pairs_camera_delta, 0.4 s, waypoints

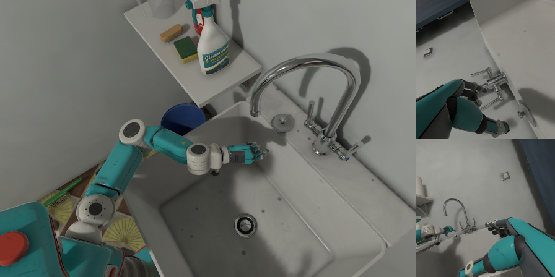R -70 439 478, 5 -81 58, 85 -27 -45, 63, tips 10 -8 81, 14 69 82, 3 70 83, -8 70 80, -19 69 68. L 128 25 699, 62 -41 67, -78 -31 54, 34, tips 10 -1 83, 10 -61 83, 4 -29 49, -7 -26 44, -15 -25 40. Camera 1006, -13 -49 -86

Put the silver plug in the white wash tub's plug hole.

R: position x=+1 y=+0 z=+0 rotation rx=+0.1 ry=+0.0 rz=+0.0 | L: position x=+59 y=-49 z=+45 rotation rx=+0.1 ry=-2.6 rz=-3.2 grip=-23 thumb thumb_x=+1 thumb_y=-13 thumb_z=-1 index index_x=+1 index_y=+15 index_z=-1 middle middle_x=+0 middle_y=+0 middle_z=-1 ring ring_x=+0 ring_y=+0 ring_z=-1 little little_x=+1 little_y=-1 little_z=-1
